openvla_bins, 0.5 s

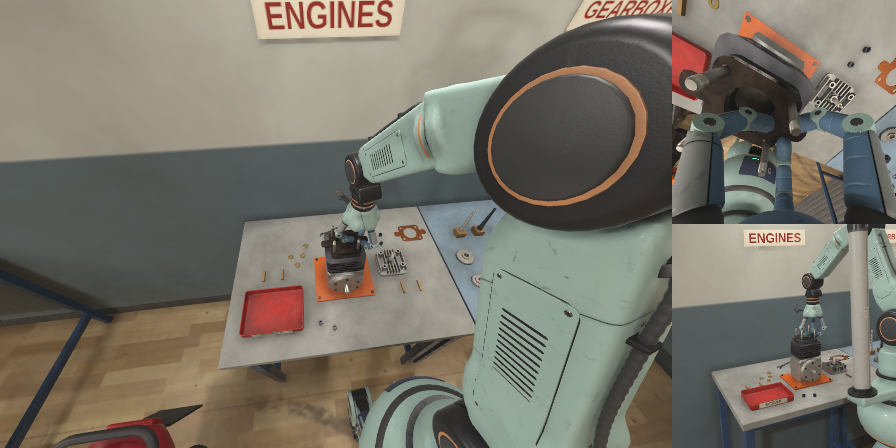R 66 48 651, 1 65 76, 99 -10 7, 23, tips 0 -20 132, 17 9 132, -16 9 132. Base. Head -8 50. Camera 744, 0 -64 -77

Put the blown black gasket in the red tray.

128 104 100 129 127 129 15 128 128 128 128 128 128 128 128 128 128 128 128 128 128
